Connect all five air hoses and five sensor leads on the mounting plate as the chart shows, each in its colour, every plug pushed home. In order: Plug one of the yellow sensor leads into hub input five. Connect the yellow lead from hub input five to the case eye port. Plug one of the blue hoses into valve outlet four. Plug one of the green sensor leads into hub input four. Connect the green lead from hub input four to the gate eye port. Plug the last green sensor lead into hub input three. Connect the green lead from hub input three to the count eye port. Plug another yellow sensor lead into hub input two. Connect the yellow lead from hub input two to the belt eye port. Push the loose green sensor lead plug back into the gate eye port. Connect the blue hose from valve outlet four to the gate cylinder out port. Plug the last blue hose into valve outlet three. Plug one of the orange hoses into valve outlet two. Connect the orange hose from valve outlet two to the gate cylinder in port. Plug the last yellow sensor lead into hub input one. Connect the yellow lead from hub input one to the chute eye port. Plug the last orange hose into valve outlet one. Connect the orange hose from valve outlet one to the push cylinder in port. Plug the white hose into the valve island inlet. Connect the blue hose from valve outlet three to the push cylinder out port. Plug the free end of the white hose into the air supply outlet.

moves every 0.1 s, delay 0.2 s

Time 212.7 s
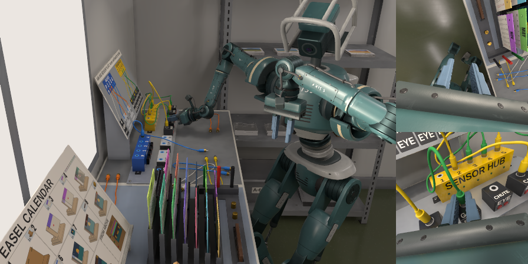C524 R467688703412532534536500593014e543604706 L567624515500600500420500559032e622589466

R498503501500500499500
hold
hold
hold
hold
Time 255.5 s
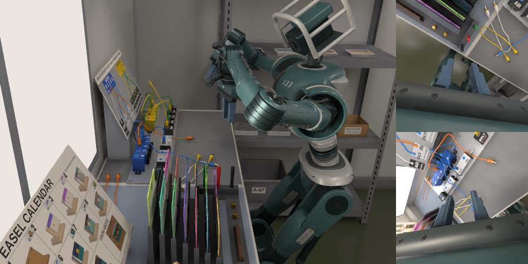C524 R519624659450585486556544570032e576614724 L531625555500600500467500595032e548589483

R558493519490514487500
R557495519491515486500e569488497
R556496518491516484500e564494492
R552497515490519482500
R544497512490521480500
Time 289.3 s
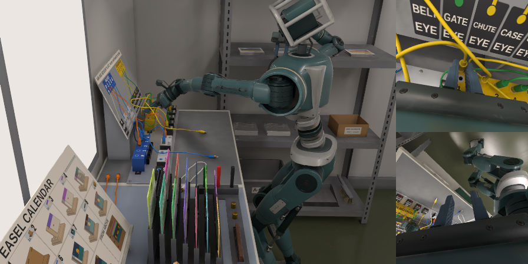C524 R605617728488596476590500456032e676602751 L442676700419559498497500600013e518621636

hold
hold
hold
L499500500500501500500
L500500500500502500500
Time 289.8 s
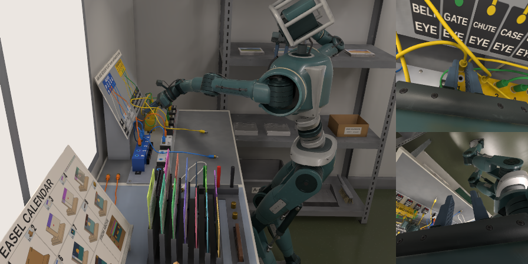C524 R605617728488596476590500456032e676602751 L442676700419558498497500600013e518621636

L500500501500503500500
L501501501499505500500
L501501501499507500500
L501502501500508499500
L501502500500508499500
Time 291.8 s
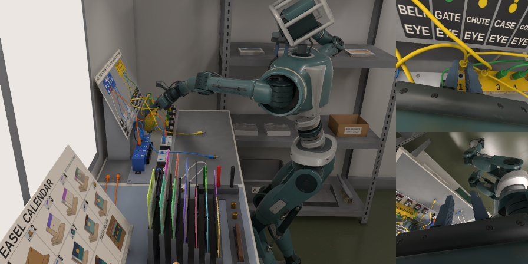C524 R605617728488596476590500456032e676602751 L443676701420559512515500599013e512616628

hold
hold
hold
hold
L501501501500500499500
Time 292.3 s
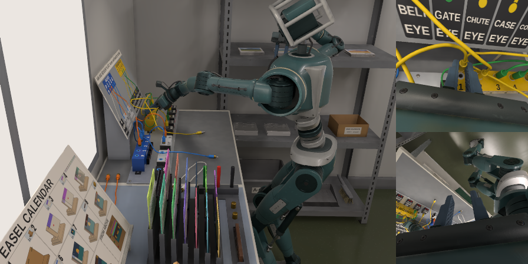C524 R605617728488596476590500456032e676602751 L443676701420559512515500599013e512616628

L502503502500500498500
L503504502500500498500
L503504502500500498500
L502504502
L501504501
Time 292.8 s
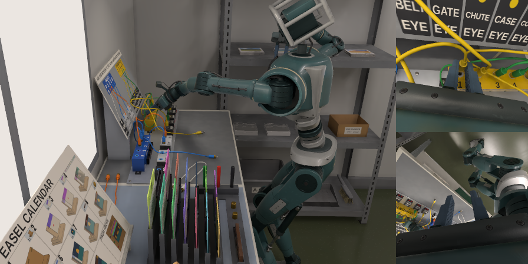C524 R605617728488596476590500456032e676602751 L444678701422561512515500599013e512617628

L500505500
L500505500
L500505500
L500506500
L500508500
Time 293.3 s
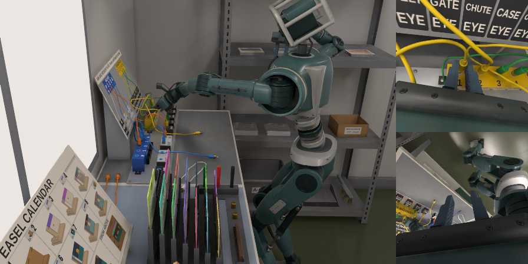C524 R605617728488596476590500456032e676602751 L444680702422562512515500599013e513619629

L500509500
L500509500
L501510500
L501512500
L501514500499500498500
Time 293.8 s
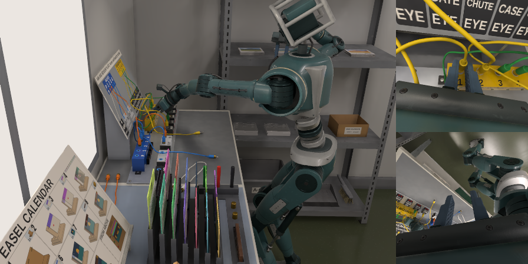C524 R605617728488596476590500456032e676602751 L444681702422561512515500599013e513620629

L502516500
L502517500
L502519500
L501517500
L501518500
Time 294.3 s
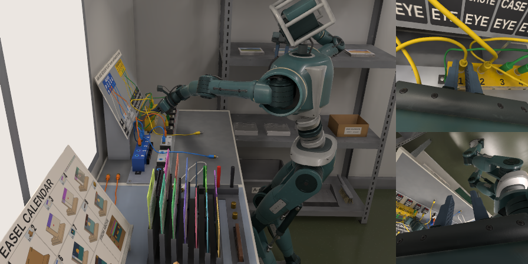C524 R606617728488596476590500456032e676602751 L445682702421560512515500599013e514621630

hold
hold
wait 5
L501509500
L501502500
L501500500
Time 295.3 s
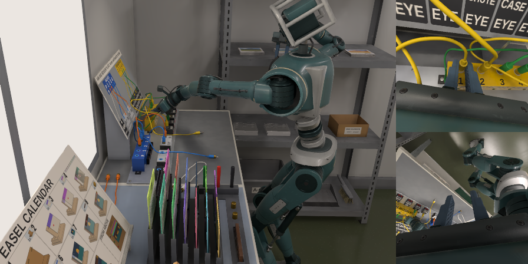C524 R606617728488596476590501456032e676602751 L445682702421560512515500599013e514622630

L501500500500500499513
hold
L500499500
hold
hold
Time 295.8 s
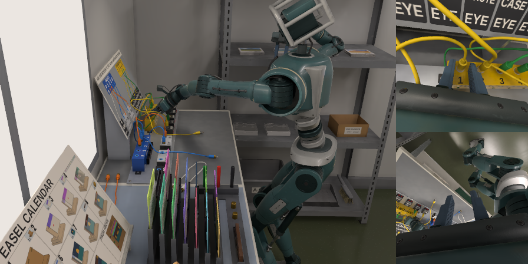C524 R605617728488596476590500456032e676602751 L445682702422562512515500599026e513621629

hold
L501499500
L507494499
L514488499e495482494
L524479498
L533471498
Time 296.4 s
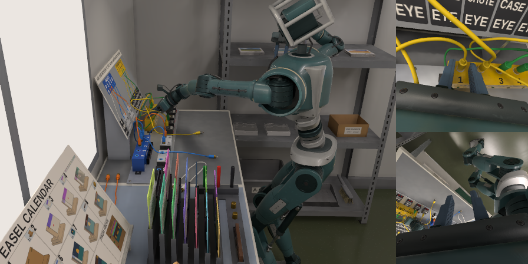C524 R605617728488596476590500456032e676602751 L446681701422562512515500599026e513619628

L539465497
L542463497500500499505
L544463497
L545468497501499498500
L539484497504497488500
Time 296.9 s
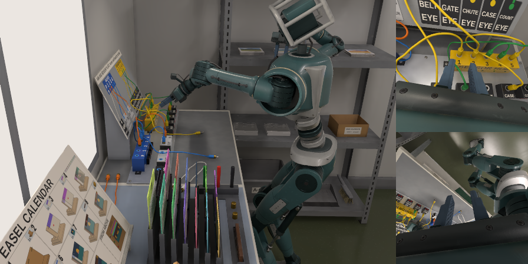C524 R605617728488596476590500456032e676602751 L464665700422562513516500599026e510603622

L532503496507496476500e494497485
L528519494508495469500
L528527493508494468500
L529530492507493468500
L529530491505493469500
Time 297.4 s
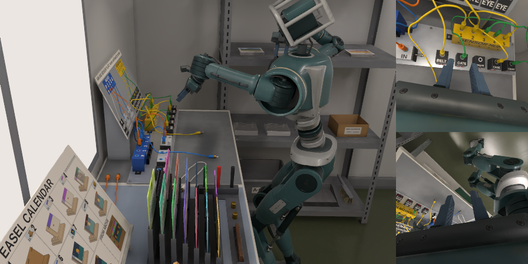C524 R605617728488596476590500456032e676602751 L484660697443581515509488599031e507598615

L528529491503492469500
L528527492502491468500
L525525493501491468500
L520523494499492468500
L515519496497493470500
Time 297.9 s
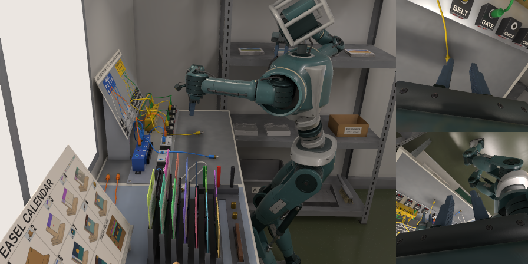C524 R605617728488596476590500456032e676602751 L500675693496598518484481597031e503613607

L511516498497493473500e505522511
L505516499498495482500
L502515500499498491500
L501509500
hold
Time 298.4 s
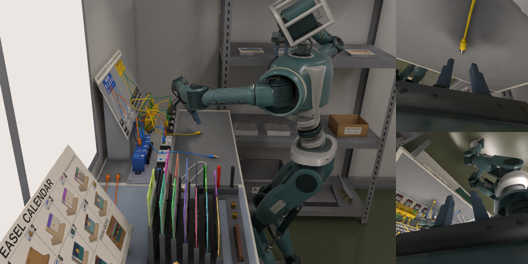C524 R605617728488596476590500456032e676602751 L507685691542589517465498594031e505626609

hold
L500504500499498501500
L501507500499495501500
L502513500500494500500
L501518500500493500500
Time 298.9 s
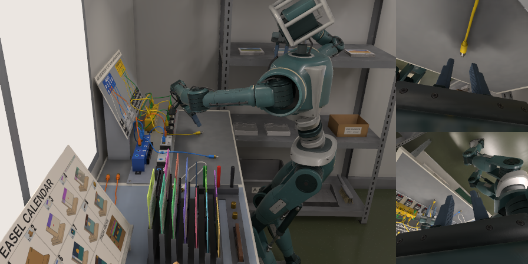C524 R605617728488596476590500456032e676602751 L507688691544588517464500593031e506628610

L500521500500495500500
L500520500500497500500
L500516500
L500510500
L500505500
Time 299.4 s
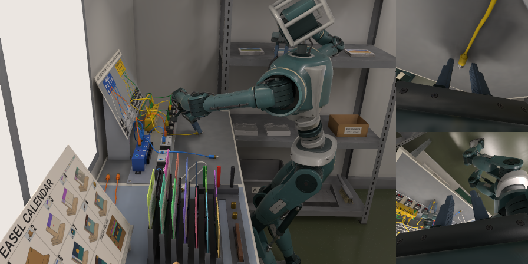C524 R605617728488596476590500456032e676602751 L507697691542588521455500589031e507633609

hold
L500501500500500500475
hold
hold
hold
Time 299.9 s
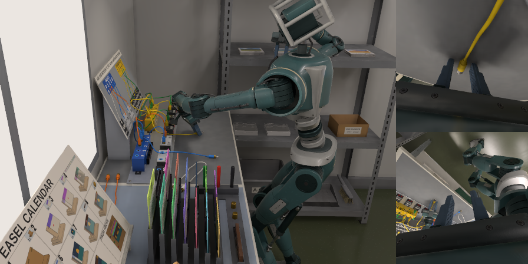C524 R605617728488596476590500456032e676602751 L507700691542588521455500589027e507635609

hold
hold
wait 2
L500492500
L500480500e495486498
L500463501
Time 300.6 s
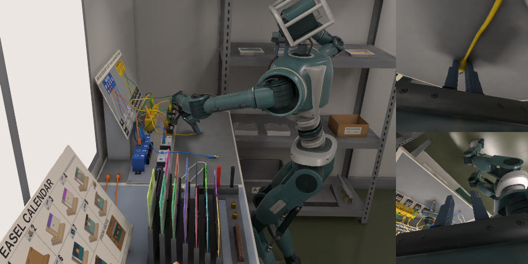C524 R605617728488596476590500456032e676602751 L507700691542588521455500589014e507635609

L500452500
L500444501502501503500
L499441502504503506500e493467492
L495442505507506513500
L490447509509509520500
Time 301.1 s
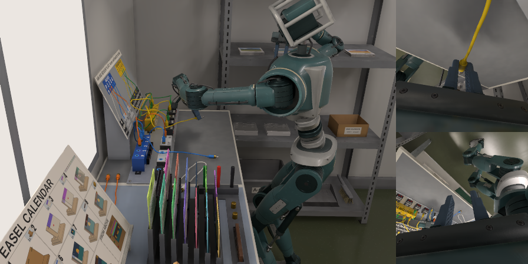C524 R605617728488596476590500456032e676602751 L507676691539589522456497590014e504624606

L485450514510510524500
L481451517510511525500
L478455520508511526500e504469508
L475461523506511528500e506471510
L474476524505512531500e506479512
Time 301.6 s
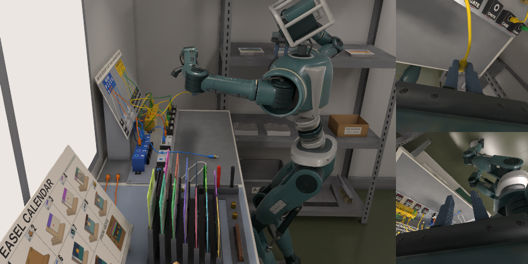C524 R605617728488596476590500456032e675603751 L500648698507594534480468592014e503606603

L473494524503512532500e505490511
L473514523501511532500e504499512
L475530522500510531500e503508514
L477540519498508529500e504513519
L478546517496507528500
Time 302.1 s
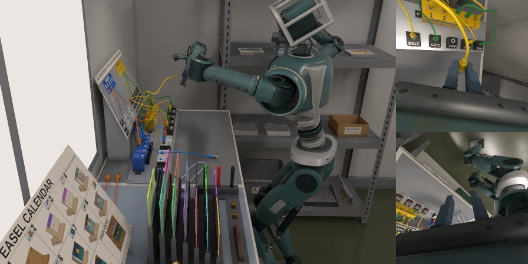C524 R605618728488596476590500456032e676602751 L486644711463582543521463590014e506597610

L479547515495506528500
L481546513494506528500
L483541510494504526500
L485538508494503522500
L486533507496502514500
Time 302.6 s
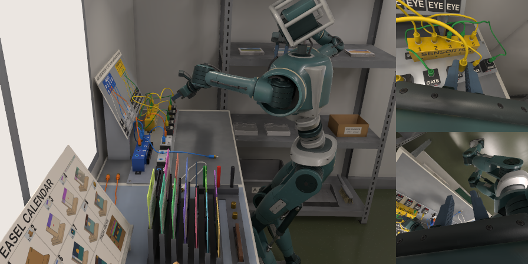C524 R605617728488596476590500456032e676602751 L474667719431557544546489588014e509608622

L486528507
L488521505
L492513504
L496506502
L499503500
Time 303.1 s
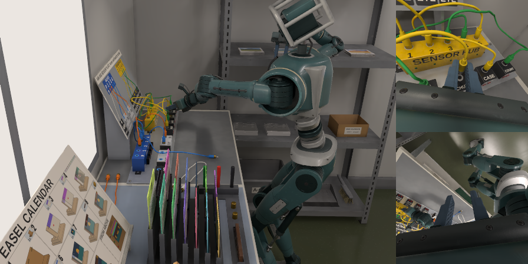C524 R605617728488596476590500456032e676602751 L467681723423547543549500587014e515621631

hold
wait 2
L501501500
L502502501
L503503501
L503503501500499501500
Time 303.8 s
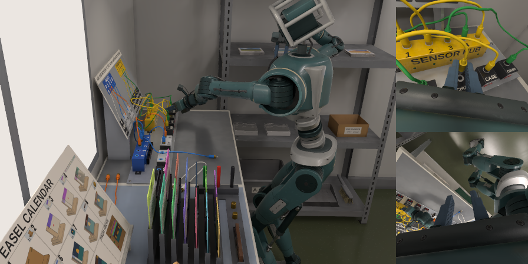C524 R605617728488596476590500456032e676602751 L467682724423547543548500587014e516623632

L503503500
L502503500
L501504500
L500505500
L500506500
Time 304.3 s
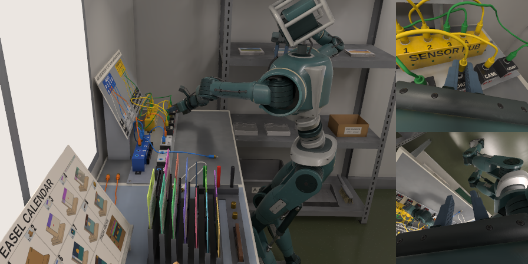C524 R605617728488596476590500456032e676602751 L468684724422546542548500588014e516624633

L500507500
L500509500
L500511500
L500513500
L500515500
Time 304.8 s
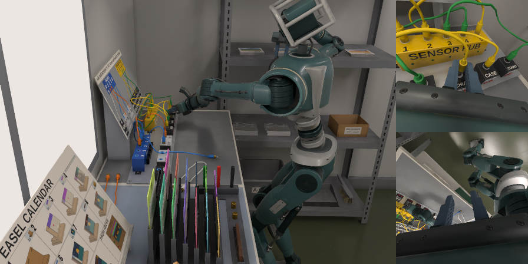C524 R605617728488596476590500456032e676602751 L468684724421545542547501588014e517625633

L499516500
L500513500
L500514500
L500513500e502511497
L500516499499501498500
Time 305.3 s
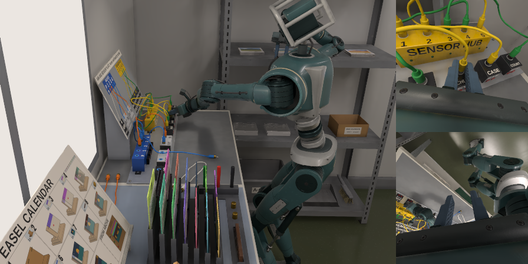C524 R605617728488596476590500456032e676602751 L469687724421545542547500588014e518627634

L500518499
L500520499
L501522499
L498503501500500499500
L498503501499500499500
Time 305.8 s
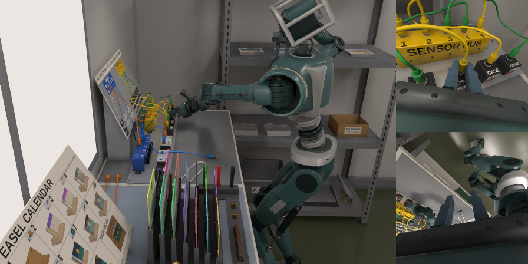C524 R606617728488596476590501456032e676602751 L469687724420542543548500588014e518629633

hold
hold
hold
hold
L499501500
hold
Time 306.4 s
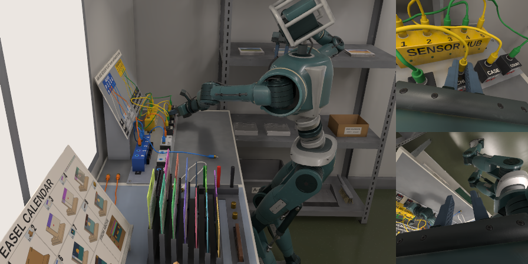C524 R605617728488596476590500456032e676602751 L468687724421543543548500588014e517629633

hold
hold
L500500500
hold
hold
hold
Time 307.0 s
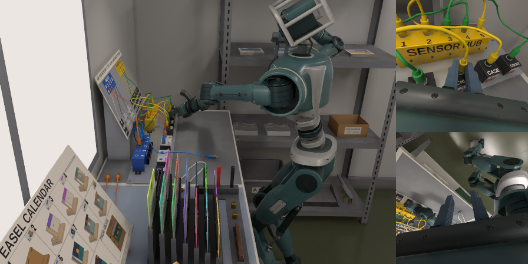C524 R605617728488596476590500456032e676602751 L468687724421543543548500588014e517629632

hold
L499501500500500500513
L499501501
L499502501
hold
L500500500
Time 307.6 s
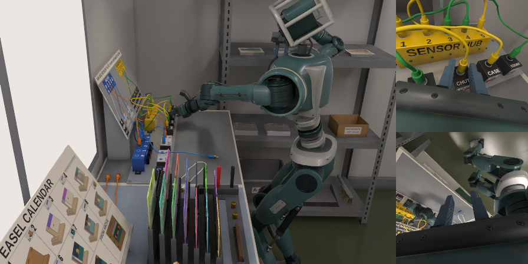C524 R605617728488596476590500456032e676602751 L468688724421543543548500588027e517629633

L500499500
L503496499
L508491496
L515482492
L522472490
L526463491
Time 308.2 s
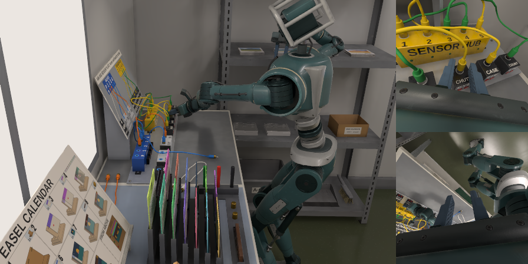C524 R605617728488596476590500456032e676602751 L470686723421543543548500588027e516628632

L526459495
L521463498500499500505
L515473499
L508484500500500500500
L503493500
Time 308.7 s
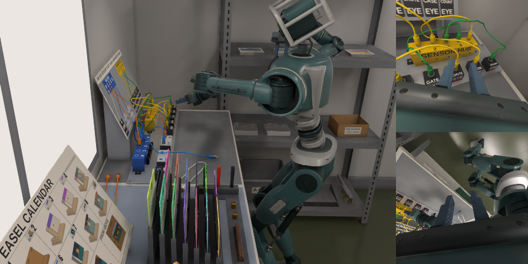C524 R605617728488596476590500456032e676602751 L482667719421543543548500588032e511615626

hold
hold
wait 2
B499501499
B497505496
B493510491
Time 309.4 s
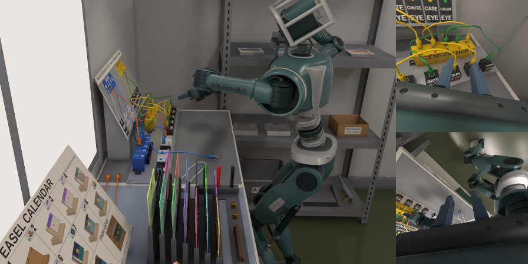C524 R605617728488596476590500456032e676602751 L484663719421543543548500588032e511613626

B489515486
B485520483
B482525479
B480528475
B478532472
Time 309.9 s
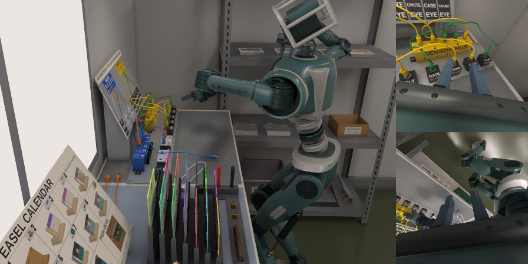C524 R611618720487596477588500452032e682602741 L490663716423543547552500586032e512613622

B477534470
B476536469
B474537468
B474537468
B475536468
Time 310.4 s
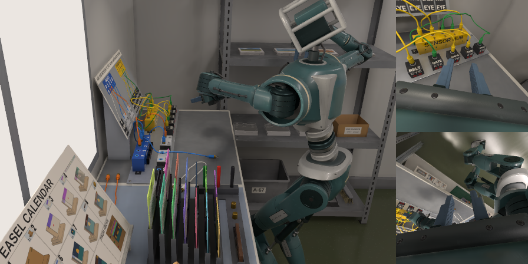C524 R624618697484596478582500442032e696602712 L503663707428543555561500579032e515613612

B476535469
B477533471
B479531474
B481527477
B484523480
